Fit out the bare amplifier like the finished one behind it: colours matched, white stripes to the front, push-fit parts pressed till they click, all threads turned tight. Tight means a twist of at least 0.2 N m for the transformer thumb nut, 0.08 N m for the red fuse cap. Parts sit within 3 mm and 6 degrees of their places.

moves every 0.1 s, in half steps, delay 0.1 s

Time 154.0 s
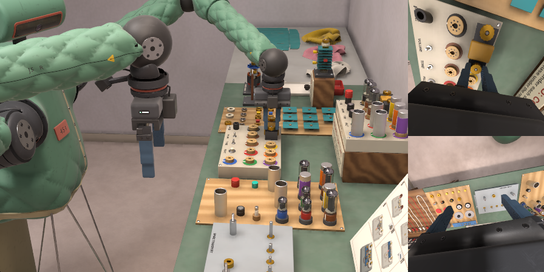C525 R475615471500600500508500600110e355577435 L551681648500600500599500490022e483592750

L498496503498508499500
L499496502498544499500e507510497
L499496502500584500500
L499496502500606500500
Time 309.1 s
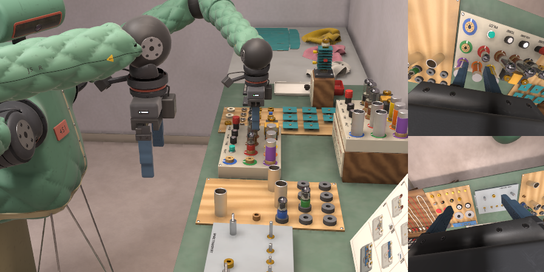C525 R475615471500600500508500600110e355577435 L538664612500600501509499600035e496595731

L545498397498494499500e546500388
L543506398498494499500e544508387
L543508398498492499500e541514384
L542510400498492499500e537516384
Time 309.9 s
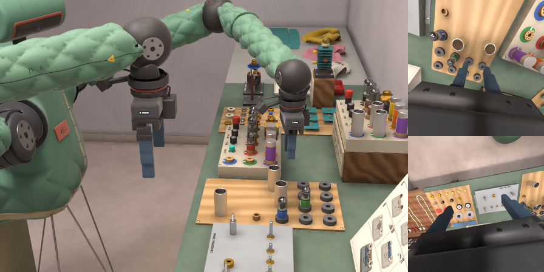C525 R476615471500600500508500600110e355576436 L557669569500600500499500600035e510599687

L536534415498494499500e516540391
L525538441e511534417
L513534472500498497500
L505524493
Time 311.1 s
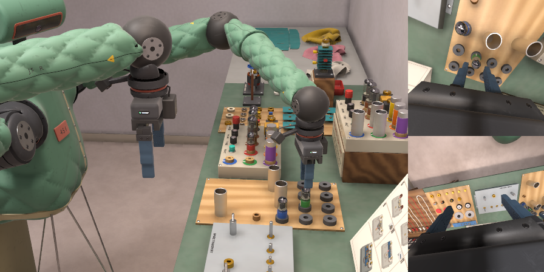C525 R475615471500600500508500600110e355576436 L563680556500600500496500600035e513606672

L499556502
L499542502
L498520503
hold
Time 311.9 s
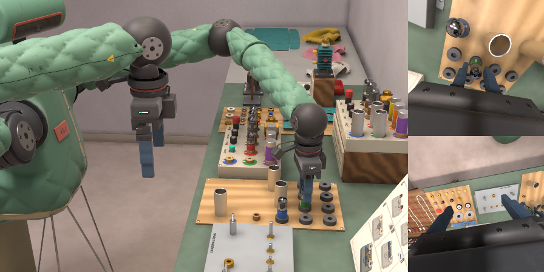C525 R475615471500600500508500600110e355576436 L563690556500600500496500600035e514611671

hold
hold
hold
hold
L499490502
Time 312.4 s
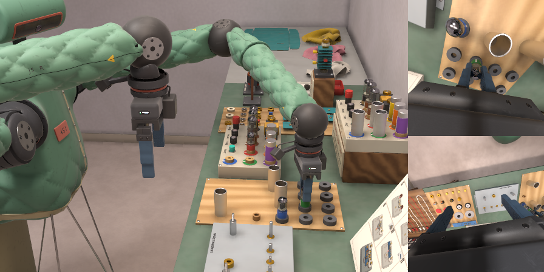C525 R475615471500600500508500600110e355576436 L563690556500600500496500600022e514611671

L499466502
L495440507e495478494
L484424526500504500500e492466514
L469422549500508500500e491464543
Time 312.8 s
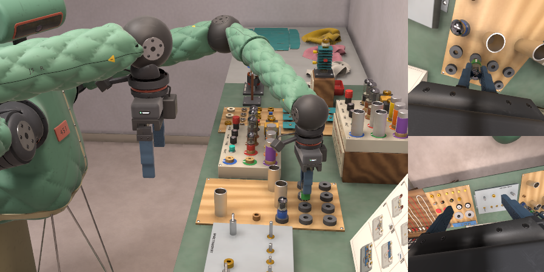C525 R476615471500600500508500600110e355576436 L562680558500600500497500600022e513605674

L456434572499512502500e490468569
L447452588499516502500
L443464597500518500500
L443474597502518501500
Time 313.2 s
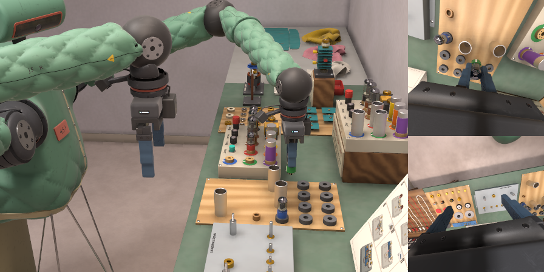C525 R475615471500600500508500600110e355576436 L552670574501600499508501600022e509598693

L440478597502518501500e479492591
L440484597500518503500e476494591
L439492599500518503500e475500590
L442500598502516501500e475508590
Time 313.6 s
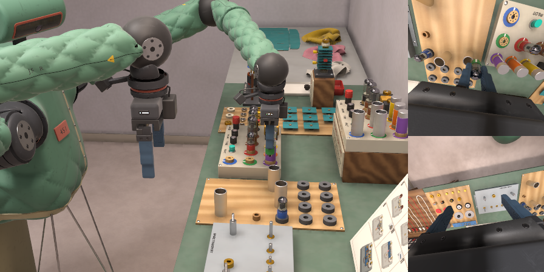C525 R475615471500600500508500600110e355576436 L540667593500600500520500598022e503596714

L446520592500516500500e475518586
L458534573500514500500
L472544546
L485540521502504501500
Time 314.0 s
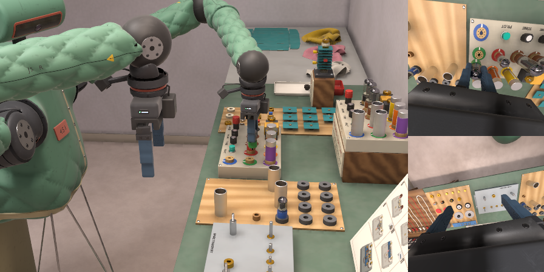C525 R475615471500600500508500600110e355576435 L531673608501600500529500596022e499599729

L497526505
L499514502
hold
hold
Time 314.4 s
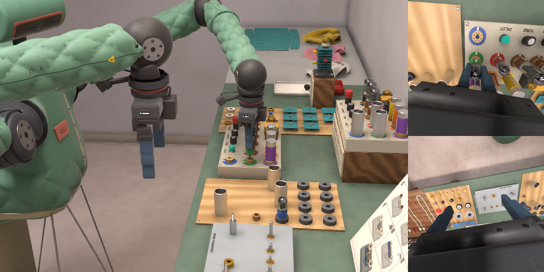C525 R476615471500600500508500600110e355576435 L531677609500600500530500595022e499601730

hold
hold
L497500500500502500500
L497502500500504500500
L497504500
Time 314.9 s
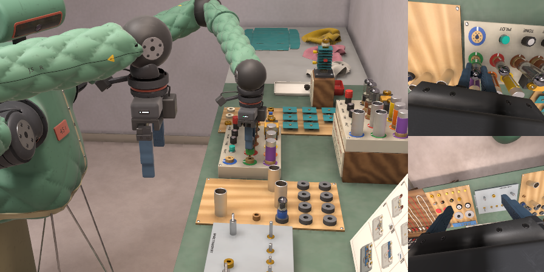C525 R476615471500600500508500600110e355576436 L531677609500600500531500595022e499602729

L499502502
L498504503
L498508503
L499512502
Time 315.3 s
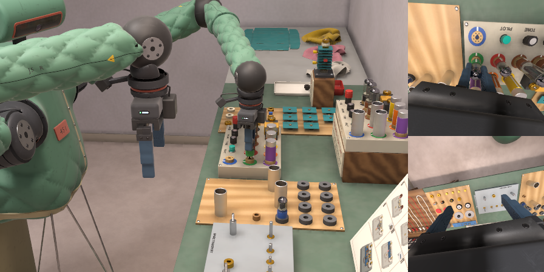C525 R475615471500600500508500600110e355576436 L531679609500600500531500595022e500603729

L499514502
hold
L496502502
hold
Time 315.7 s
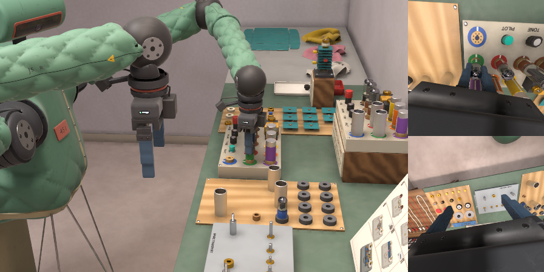C525 R476615471500600500508500600110e355576435 L531681609500600500531500595022e500604729

hold
L499508502
L499518502e507510490
L499524502e508512489
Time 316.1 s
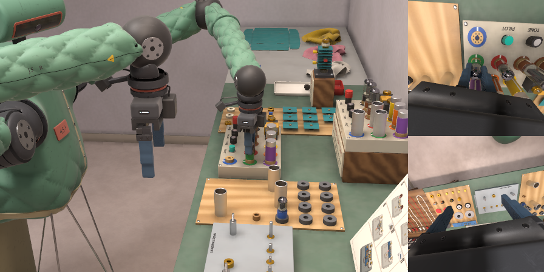C525 R475615471500600500508500600110e355576435 L531681609500600500531500595022e500604729

L499530502
L499530502499500502500
hold
hold
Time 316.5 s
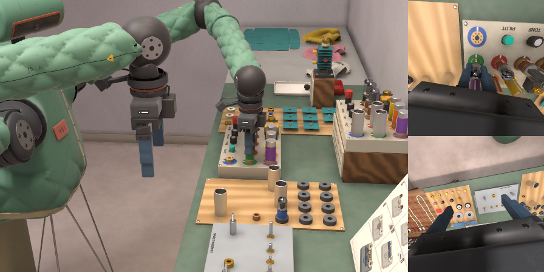C525 R475615471500600500508500600110e356576436 L531682609500600499532501595022e500604729

hold
L497516500
L497504500
L497498500
L497494500
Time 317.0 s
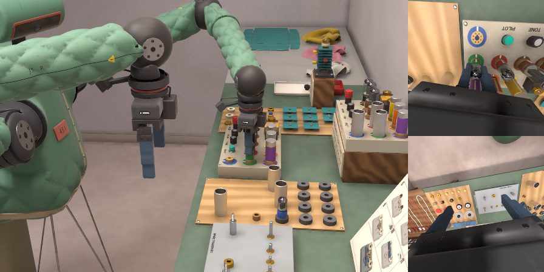C525 R476615471500600500508500600110e355576436 L531682609500600499531501595022e500604730

L497492500
hold
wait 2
L497492500502500501513
hold
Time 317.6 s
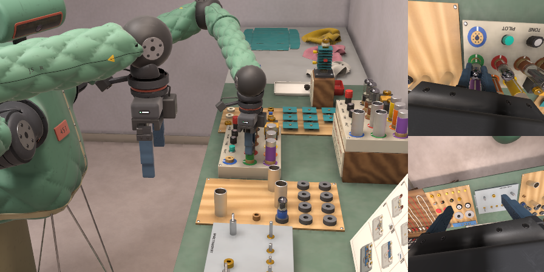C525 R476615471500600500508500600110e355577435 L531682609500600499531501595022e500604730

hold
hold
L498484503
L499456504
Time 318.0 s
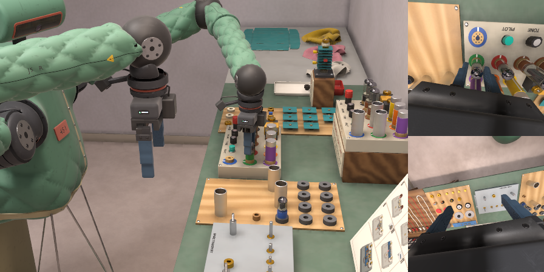C525 R475615471500600500508500600110e355576436 L530681608500600500531500595035e500603729

L501432496e495470489
L502424484498504499500e498466479
L506438460501510498500
L515456432500518500500
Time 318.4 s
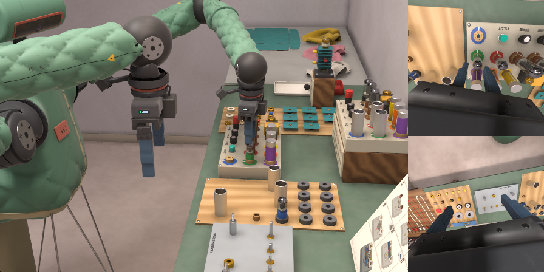C525 R475615471500600500508500600110e355577435 L531668606500600500533500594035e499596726

L521476409500522500500
L522490400500524500500e536504395
L522500398500524500500e535508390
L522504398498524499500e532514390
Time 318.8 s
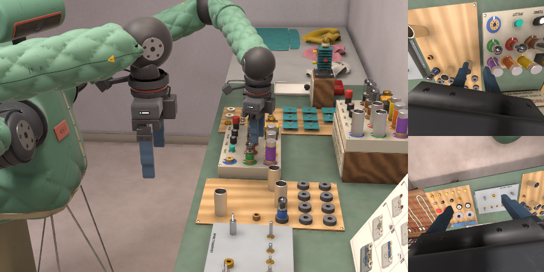C525 R476615471500600500508500600110e355576436 L536664587499600500547500588035e506596707

L522508400498524499500e529522391
L521514399498526499500e526528388
L521518399498524499500e523530386
L521520399498524499500
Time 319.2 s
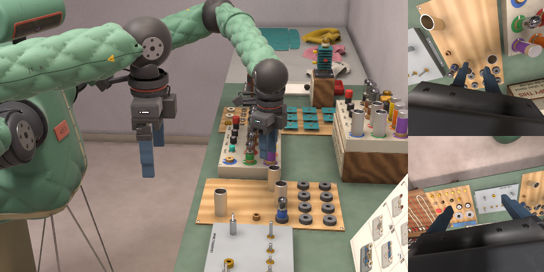C525 R475615471500600500508500600110e355576436 L541667566499600500562500578035e510600686

L520524404498524499500
L520534414500522497500
L515536437500516497500
L506534465
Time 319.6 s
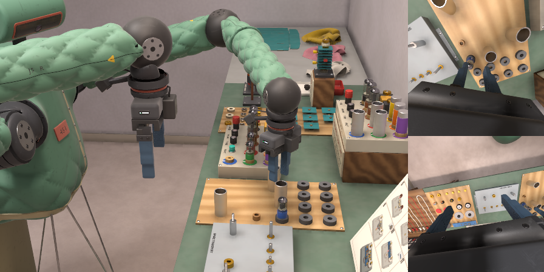C525 R476615471500600500508500600110e355576436 L545673547500600500574500567035e513606668

L501524488498502499500
L500514500
L499506504
hold
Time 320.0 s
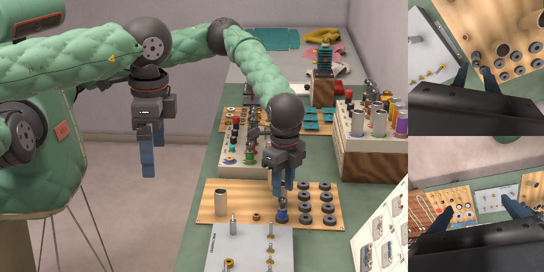C525 R475615471500600500508500600110e355576436 L546678544500600500575500566035e513609666

hold
hold
L499496502
L499512502
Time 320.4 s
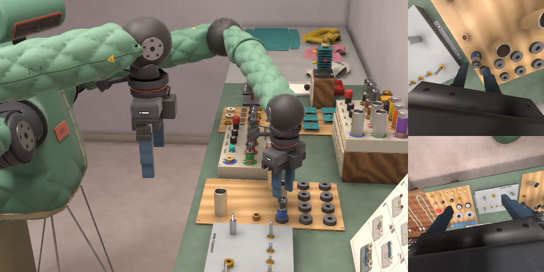C525 R475615471500600500508500600110e355576436 L546678544500600500575500566035e513609666

L498538503e504524483
L498554503
L498550503
L499530502
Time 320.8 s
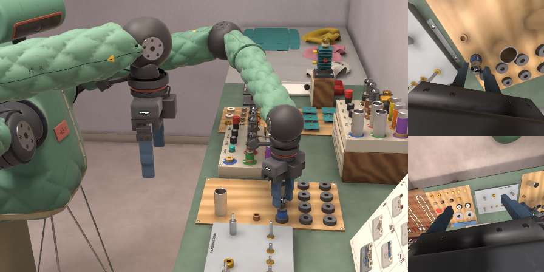C525 R476615471500600500508500600110e355576436 L546688544500600500575500566035e514613666

hold
hold
hold
hold
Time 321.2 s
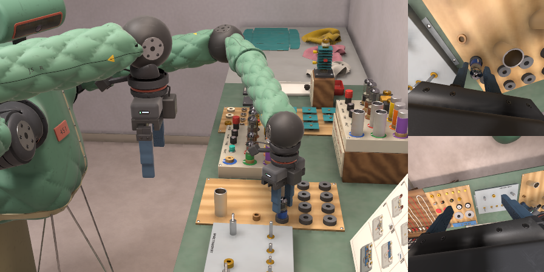C525 R475615471500600500508500600110e355576436 L546689544500600500575500566035e514614666

L498498503500500500465
hold
hold
hold
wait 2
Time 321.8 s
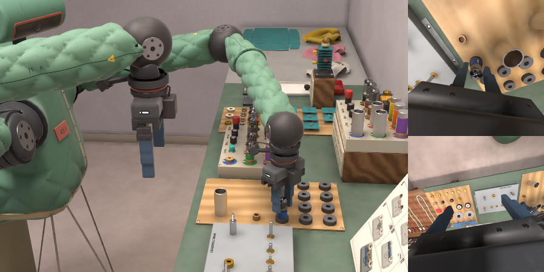C525 R475615471500600500508500600110e355576436 L546690544500600500575500566035e514614666

L499496502
hold
L499490502
L499464502
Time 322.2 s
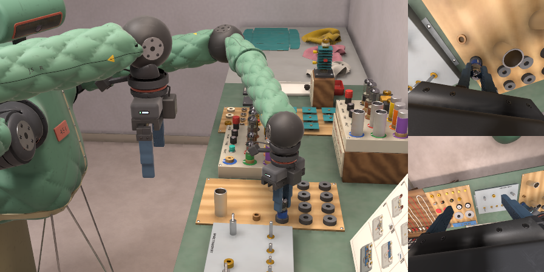C525 R475615471500600500508500600110e355576436 L546690544500600500575500566022e514614666

L497434505
L489412522500494500500
L480406542500484500500e489452532
L468420568500474500500e489452556
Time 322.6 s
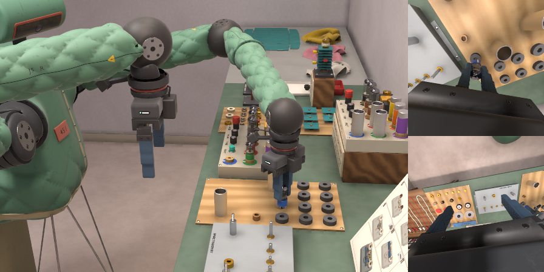C525 R476615471500600500508500600110e355576436 L545676547500600500573500568022e512605671

L460440587500468500500e488458575
L456464599499464502500e489472588
L454478602500462503500e486478588
L452490608502460501500e484484592
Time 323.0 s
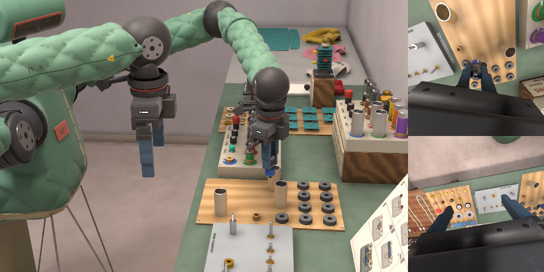C525 R475615471500600500508500600110e355576436 L537666564501600499556500583022e509597690

L450498607502460501500e480486594
L451502605500460500500e477490594
L453504604499462502500e474492592
L452510608499460502500
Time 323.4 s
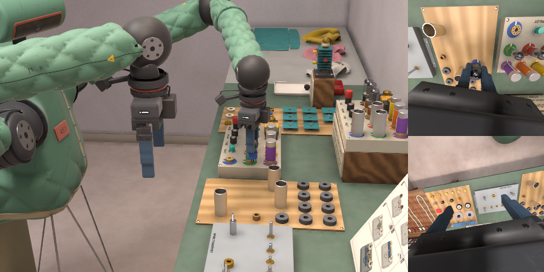C525 R475615471500600500508500600110e355576436 L527666585501600500530500595022e503593711

L453514607502460501500
L456524599502464501500
L461532585502470501500e475512569
L475538556500480500500e486514540
